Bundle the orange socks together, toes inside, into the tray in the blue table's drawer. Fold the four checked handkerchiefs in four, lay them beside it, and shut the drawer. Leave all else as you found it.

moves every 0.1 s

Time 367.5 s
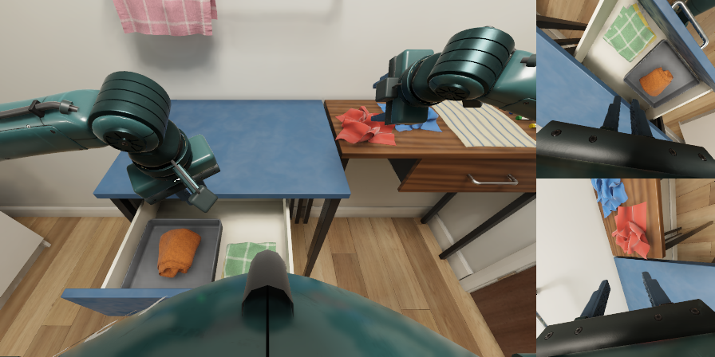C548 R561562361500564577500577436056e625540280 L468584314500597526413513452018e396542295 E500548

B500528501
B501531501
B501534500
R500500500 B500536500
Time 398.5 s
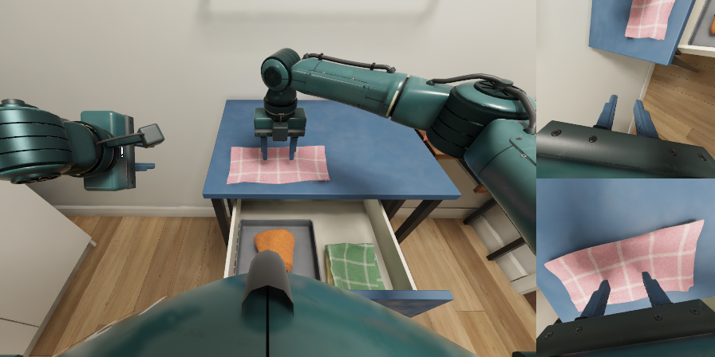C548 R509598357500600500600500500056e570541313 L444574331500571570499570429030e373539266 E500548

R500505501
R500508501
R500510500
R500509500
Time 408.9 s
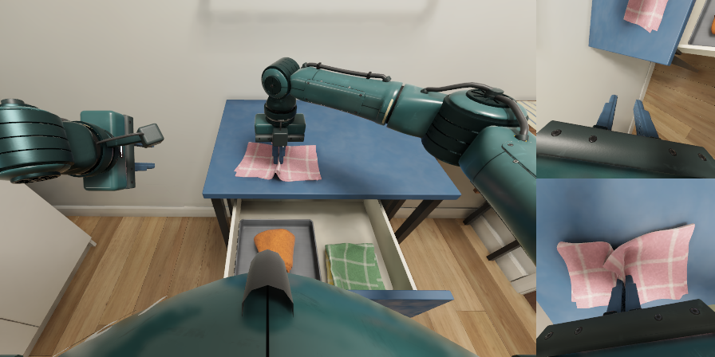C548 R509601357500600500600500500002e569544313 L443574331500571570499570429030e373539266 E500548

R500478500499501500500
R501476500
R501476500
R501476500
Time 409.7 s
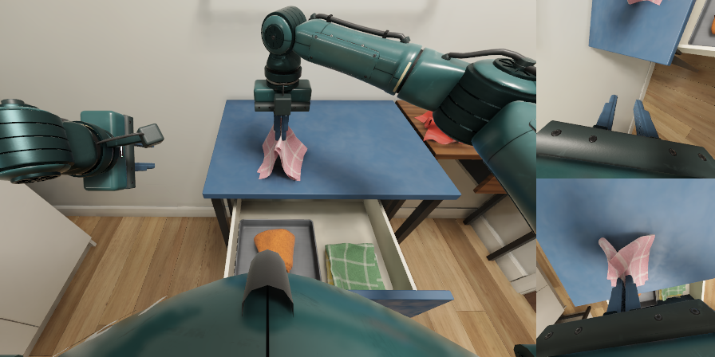C548 R510582357501600499600499499002e569535313 L443574331500571570499570429030e373539266 E500548

R503477501
R503480501
R502483501
R501487501
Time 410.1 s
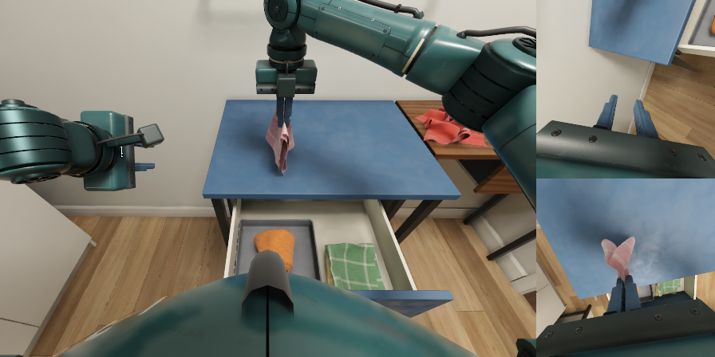C548 R511573358501600499600499499002e569530313 L443574331500571570499570429030e373539266 E500548

R501491501
hold
hold
hold
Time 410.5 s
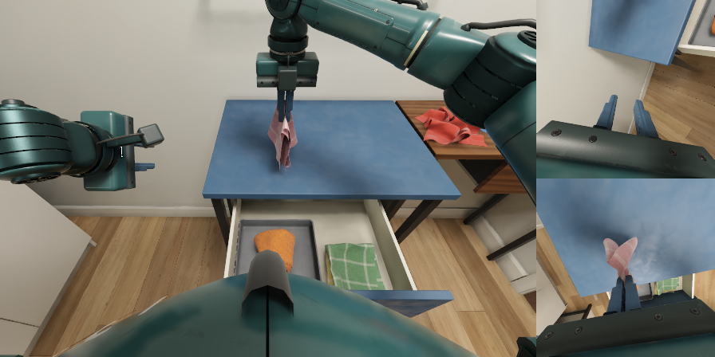C548 R511571358501600499600499499002e569528312 L443574331500571570499570429030e373539266 E500548

hold
hold
hold
R499501499
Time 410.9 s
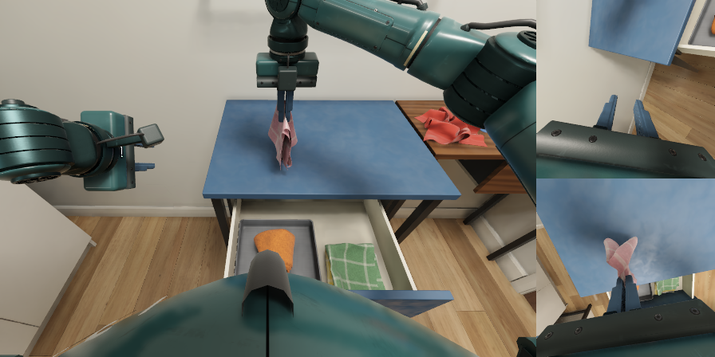C548 R511571358501600499600499499002e569529313 L443574331500571570499570429030e373539266 E500548

hold
R500500500
hold
hold
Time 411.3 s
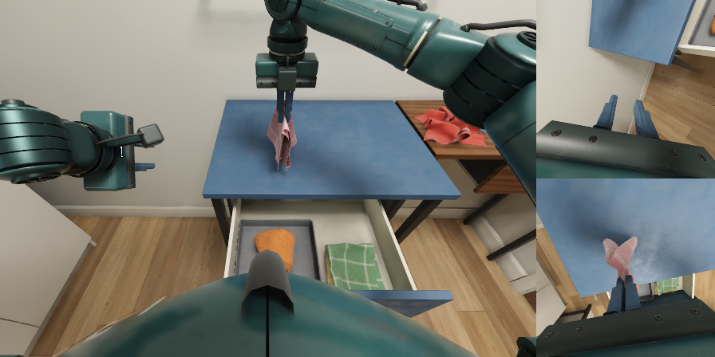C548 R511571358501600499600499499002e569529313 L443574331500571570499570429030e373539266 E500548

hold
hold
hold
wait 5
B499499500
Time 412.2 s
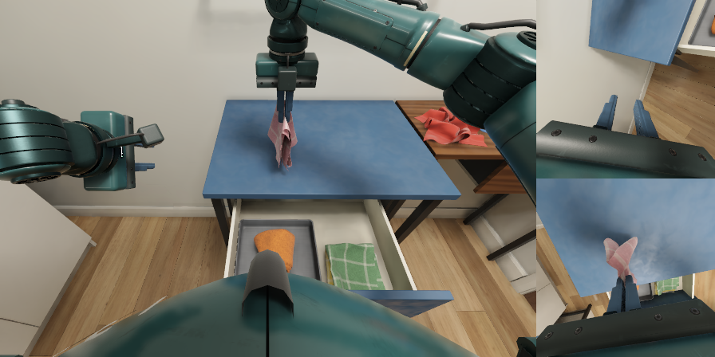C548 R511571358501600499600499499002e569529313 L443574331500571570499570429030e373539266 E500548

B492496500
B481492500
B468486500
B457481499
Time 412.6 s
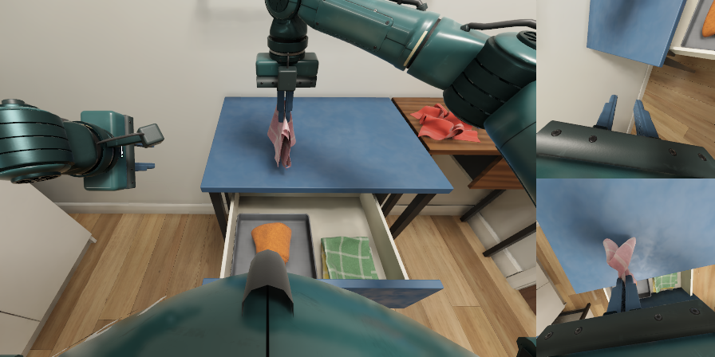C548 R511571358501600499600499499002e569529312 L443574331501571570499570429030e374539265 E500548

B448477499
L501499499 B443475499
B441474500
B441474499
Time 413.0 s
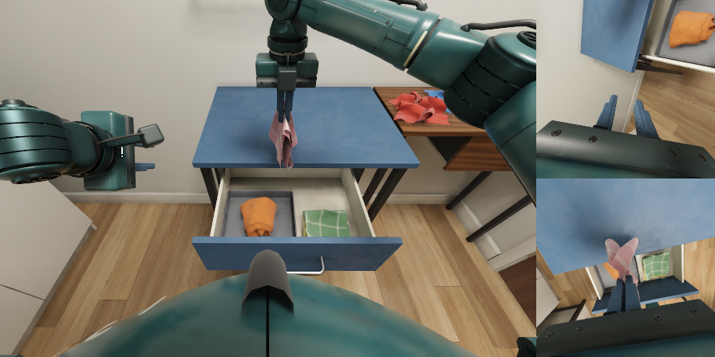C548 R511571358501600499600499499002e569529312 L443574331500571570499570429030e373539266 E500548

B444475499
B449477499
B457481500
B468486500
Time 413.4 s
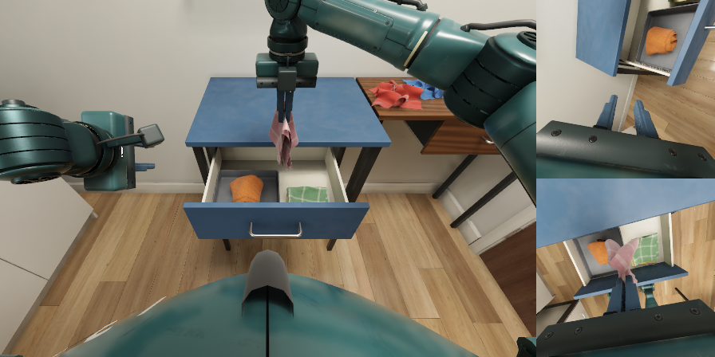C548 R511571358500600499600500499002e568529313 L443574331500571571499571429030e373539266 E500548

B479491500
hold
hold
hold
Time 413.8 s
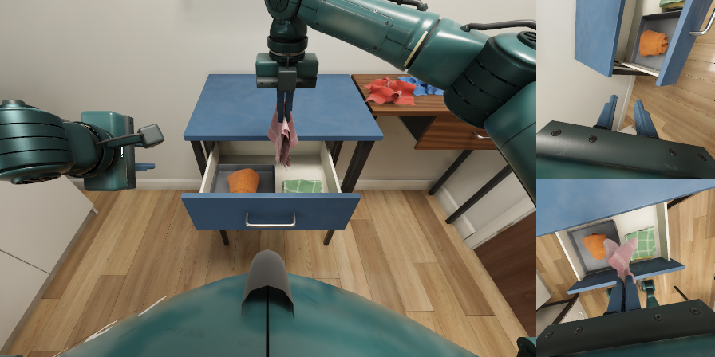C548 R511571358501600499600499499002e569529313 L443574331500571571499571429030e373539266 E500548

B499500500
hold
hold
hold
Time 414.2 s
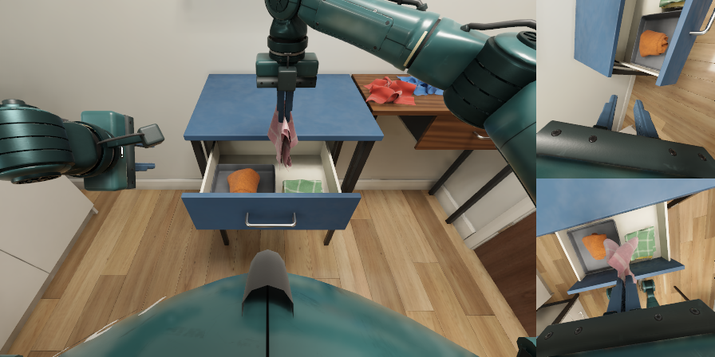C548 R511571358501600499600499499002e569529313 L443574331500571570499570429030e373539266 E500548

hold
hold
hold
hold
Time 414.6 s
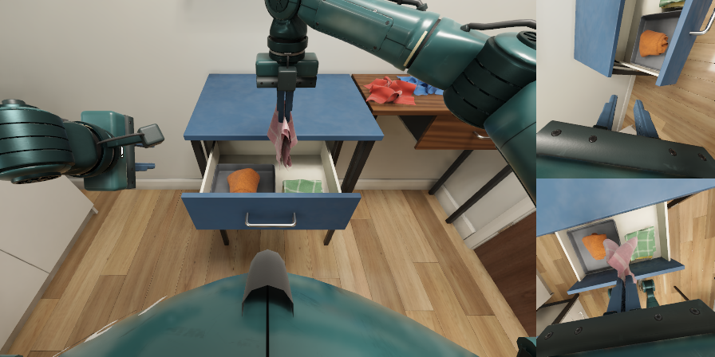C548 R511571358501600499600499499002e569529313 L443574331500571570499570429030e373539266 E500548

hold
hold
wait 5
R501500500
R504500500
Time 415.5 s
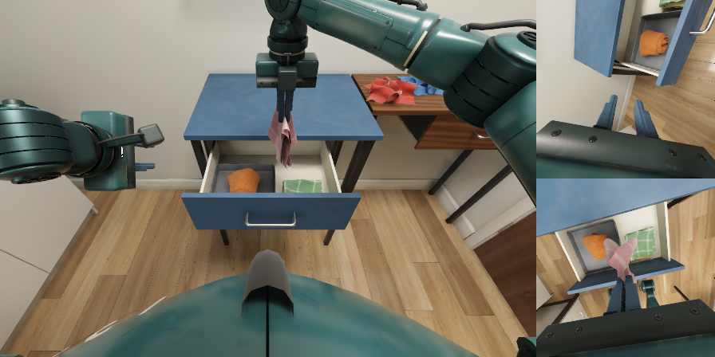C548 R511571358501600499600499499002e569529312 L443574331500571570499570429030e373539266 E500548

R508501501
R514501501500500499500
R519502501
R524503501500499498500
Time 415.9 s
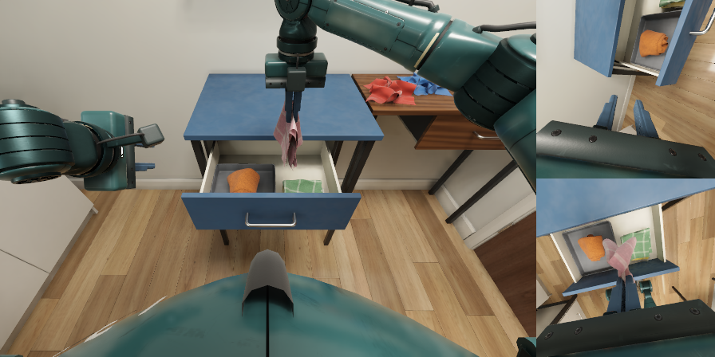C548 R517571358502600499600498499002e573529312 L443574331500571570499570429030e373539266 E500548

R528504502
R530505502500500498500
R529506502500500497500
R529507501
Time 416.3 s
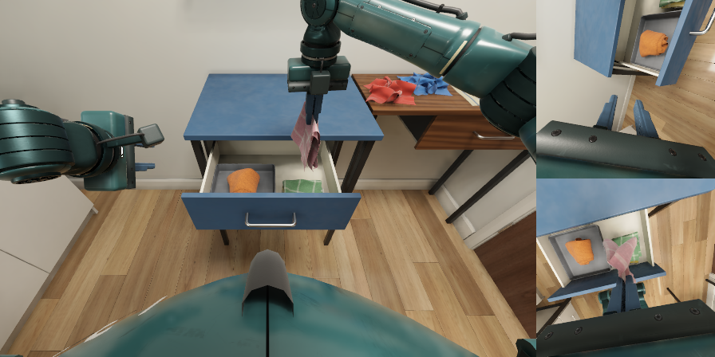C548 R529573359505600500600495500002e581531310 L443574331500571570499570429030e373539266 E500548

R528507501500500497500e519500493
R529508501500500497500
R528507500
R528509500500500498500
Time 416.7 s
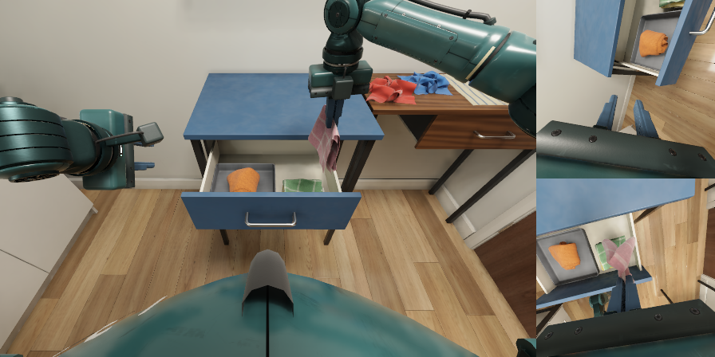C548 R541576359508600499600492500002e589531307 L443574331500571570499570429030e373539266 E500548

R528510500500500497500
R528511500500500496500
R529512500500500497500
R529514500500500497500
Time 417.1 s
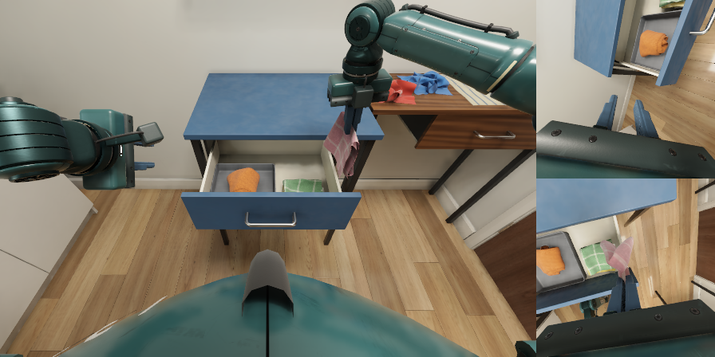C548 R552580359512599500599488500002e596533304 L443574331500571570499570429030e373539266 E500548

R527515500500500497500
R524516501500500496500
R521517501500500496500e509502494
R519520500500500496500
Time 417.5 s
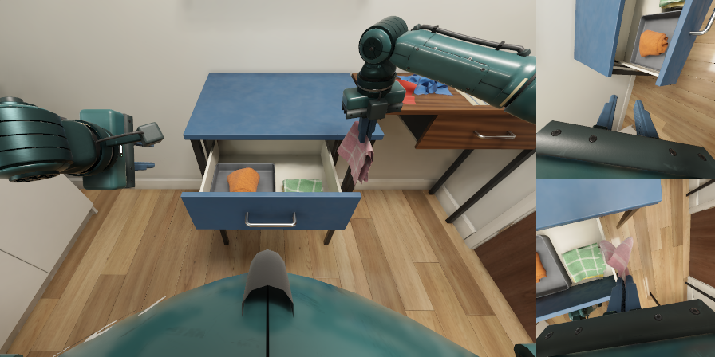C548 R563587359517599500599483500002e601535302 L443574331500571570499570429030e373539266 E500548

R517523500500500497500
R515527500500500497500
R512528500500500496500
R508529500500500495500
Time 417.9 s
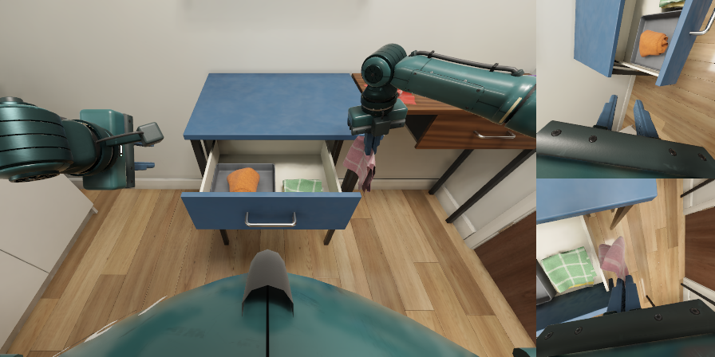C548 R569598359522598499598478500002e603539300 L443574331500571570499570429030e373539266 E500548

R502529500501500495500
R497530500501500494500
R492531500500500493500
R488526500500500493500
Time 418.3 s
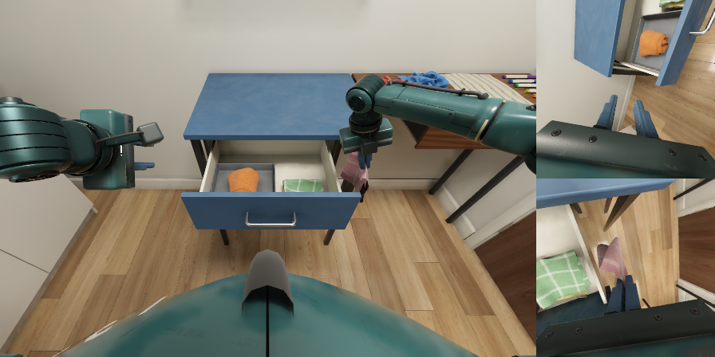C548 R569611359530595500595470500002e599545303 L443574331500571570499570429030e373539266 E500548

R485519500500500492500
R480512500500500491500
R474510500500500491500
R470508500501500492500
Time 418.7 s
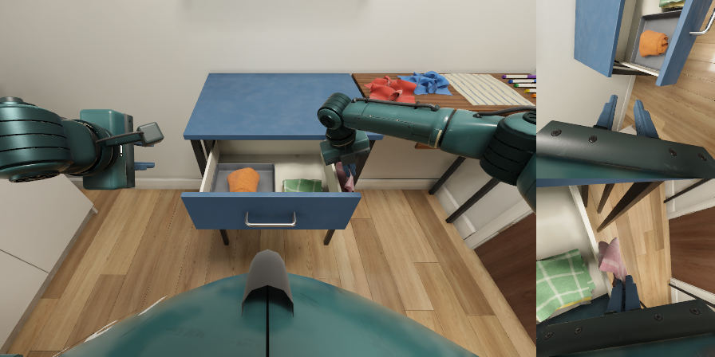C548 R560617359542591500591458500002e588549307 L443574331500571570499570429030e373539266 E500548

R468508500500500494500e464505511
R469509500e468504508
R471510500500500499500
R473512499
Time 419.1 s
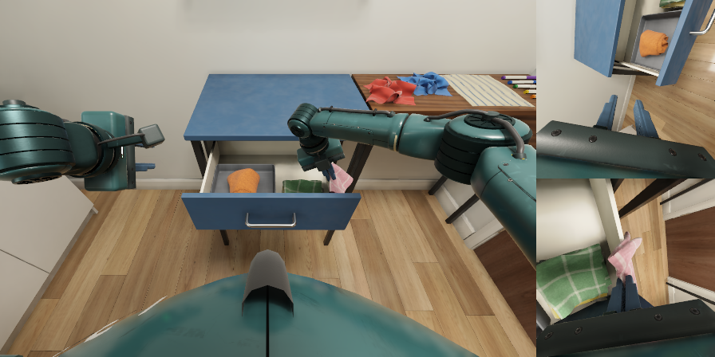C548 R548622359547588499588453500002e575552311 L443574331500571570499570429030e373539266 E500548

R473513500
R474514500500500503500
R475515500500500507500
R476516500500500511500
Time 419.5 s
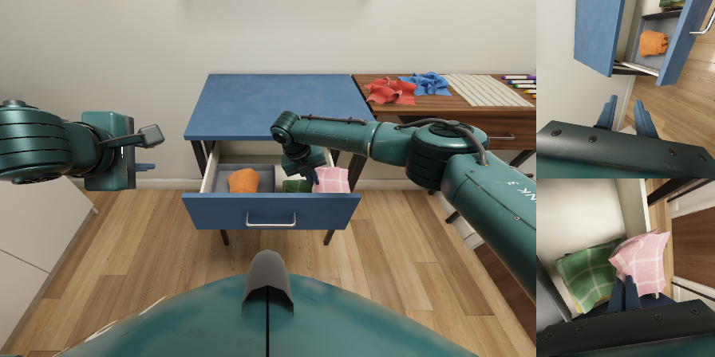C548 R537627359543590499590457500002e566556311 L443574331500571570499570429030e373539266 E500548

R476517500500500512500
R479515500500500512500
R482513500500500512500
R488509500501500510500
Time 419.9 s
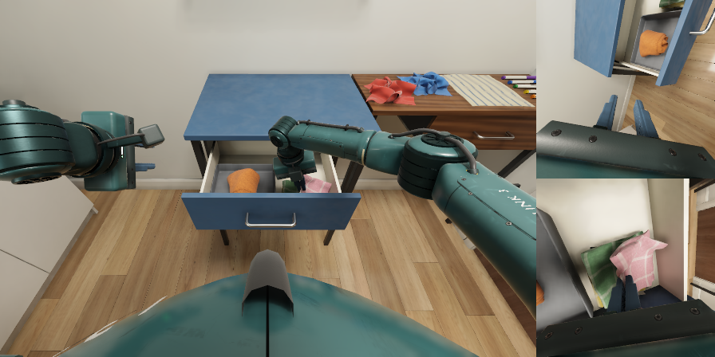C548 R528634359527596499596473500002e565560310 L443574331500571570499570429030e373539266 E500548

R493507500501500507500
R496503500
R498501500
hold
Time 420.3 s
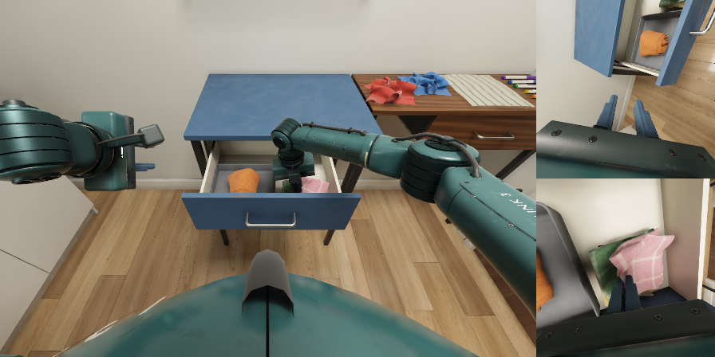C548 R526635359521598500598479499002e566561310 L443574331500571570499570429030e373539266 E500548

hold
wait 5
R499500500
R497501500499499499500
R495503500499499498500
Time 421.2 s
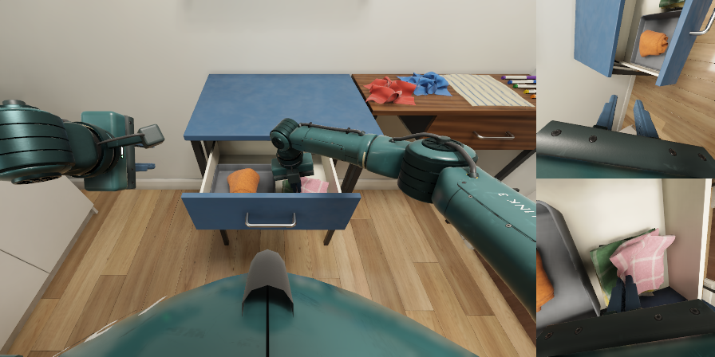C548 R525636359522598500598478501002e566561310 L443574331500571570499570429030e373539266 E500548

R493504499500500497500
R491505499500500495500
R490506500500500494500
R491506500500500495500
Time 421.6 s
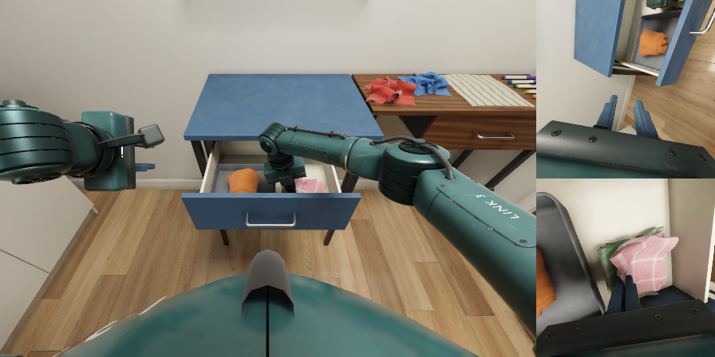C548 R521638359529596499596471501002e558562310 L443574331500571570499570429030e373539266 E500548

R493505500500500495500
R494504500500500496500
R495503500500500497500
hold
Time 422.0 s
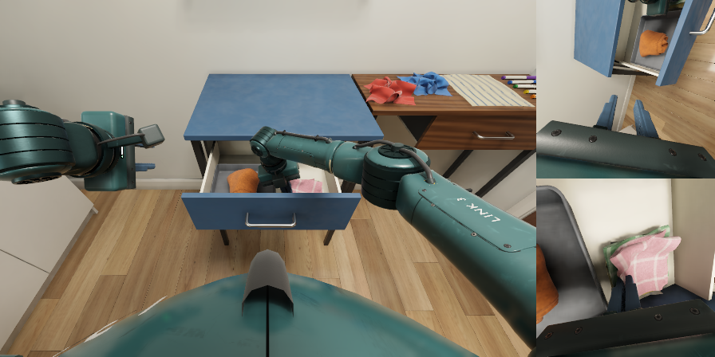C548 R519640359534594499594466500002e550563309 L443574331500571570499570429030e373539266 E500548

hold
hold
hold
R499499500500500500515
R498499500
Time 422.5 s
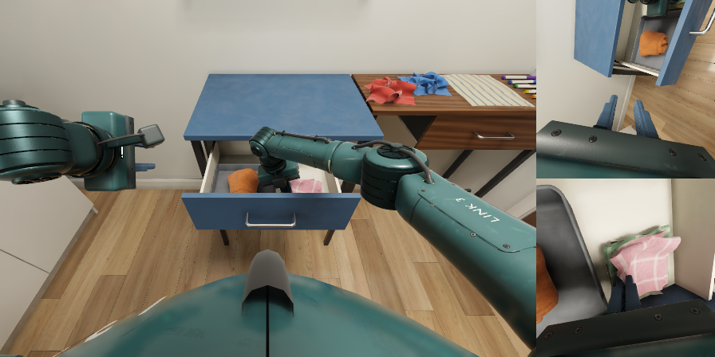C548 R519639359534594499594466500007e550563309 L443574331500571570499570429030e373539266 E500548

R496498500501500500500
R495498500
R496498500
R497499500
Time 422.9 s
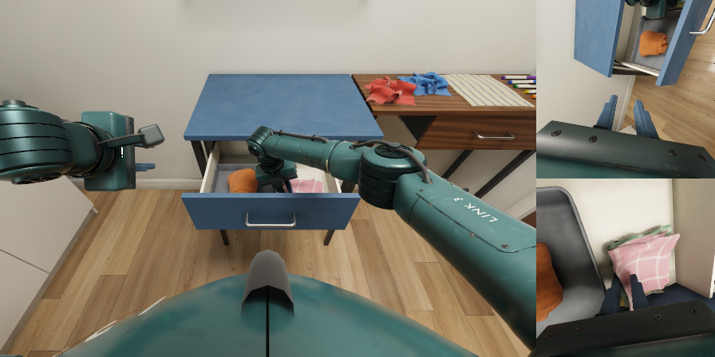C548 R517639359534594500594466500017e549563309 L443574331500571570499570429030e373539266 E500548

hold
hold
hold
R497497500
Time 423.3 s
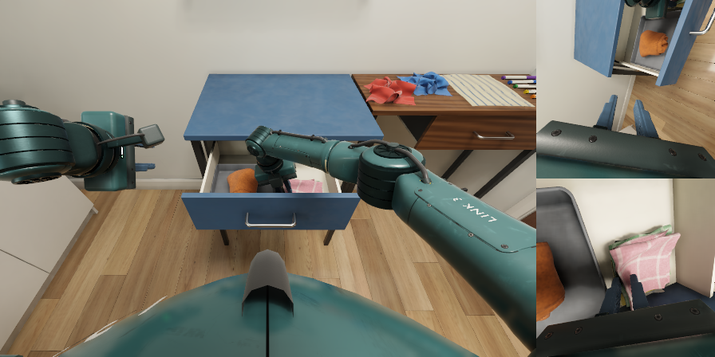C548 R517639359534594500594466500017e548563308 L443574331500571570499570429030e373539266 E500548

R493492500500500502500
R490486500500500504500
R491481500500500507500
R494474500500500510500e525485507
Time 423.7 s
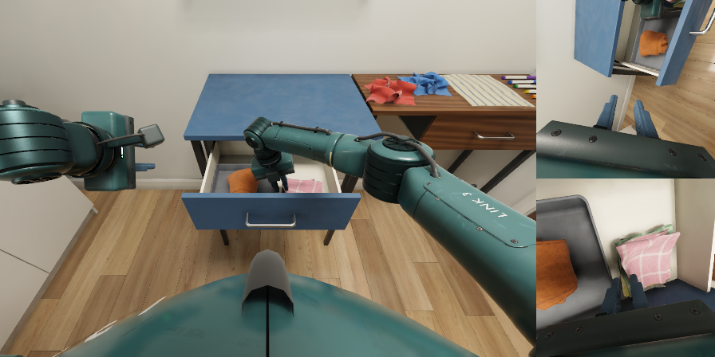C548 R513632359527596500596473500017e551561310 L443574331500571570499570429030e373539266 E500548

R499468500500500513500e536482507
R503464500500500514500
R505463500500500513500
R505464500500500510500
